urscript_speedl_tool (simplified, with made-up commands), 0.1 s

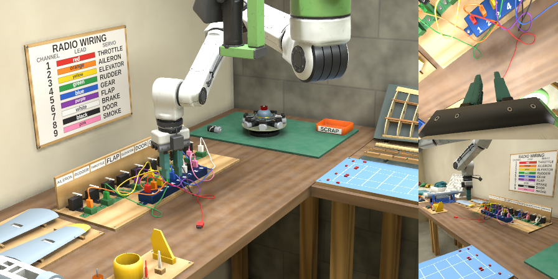R -124 622 1641, -2 100 1, 85 1 53, 28. Base. Camera 756, -1 31 95, 100 3 0

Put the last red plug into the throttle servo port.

speedl(in_tool([-0.098, 0.089, 0.045, 0.12, -0.59, 1.32]), a=5)
rq_move(180)
set_base([0.000, 0.000, 0.00])
